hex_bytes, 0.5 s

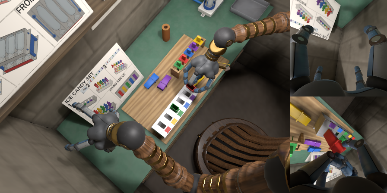R 121 991 373, -40 82 -40, -59 -57 -58, 0, tips 0 34 114, 30 -1 180, 0 -6 140, -30 0 180. L -299 788 135, -68 71 20, 41 59 -69, 195, tips 0 110 179, 110 0 179, 0 -110 179, -110 0 179. Base. Camera 1211, -11 94 31, 99 11 0

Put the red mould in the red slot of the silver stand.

855D7AAB17BE867780FFF8008008008008008008008008008008008007FC802803800800800000800800800800800800800800800800800800800800800
